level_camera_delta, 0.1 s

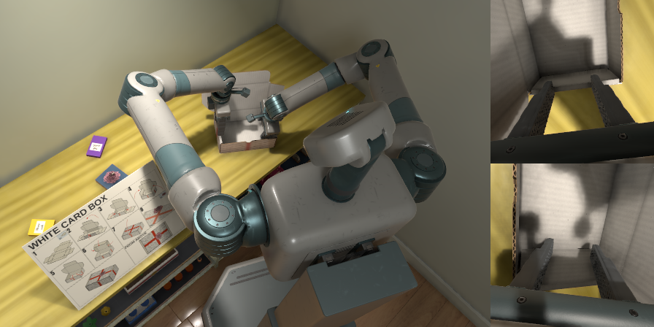R 180 1330 933, -7 94 33, -18 -34 93, 58. L 10 1285 901, 0 100 0, 20 0 -98, 58. Base. Camera 1367, 7 86 50, 100 -8 0

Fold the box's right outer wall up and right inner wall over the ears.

R518504504501499493501 L498517498500500500500 B500500500
